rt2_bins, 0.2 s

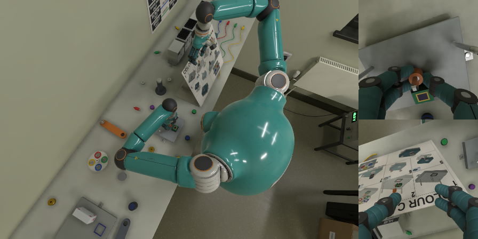R 408 -201 310, -1 0 -100, 0 100 0, 50, tips 0 -34 146, 12 33 147, -12 33 147. L 343 97 43, -1 3 -100, -11 -99 -3, 9, tips 0 13 145, 12 -14 146, -12 -12 147. Base. Camera 86 341 969, 24 -30 -92, -76 -65 2

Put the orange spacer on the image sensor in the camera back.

0 128 128 128 128 128 128 153 128 128 128 128 128 128 128 128 128 128 128 128 128 128 128 255 128 130 130 128 126 129 128 127 129 128 128 128
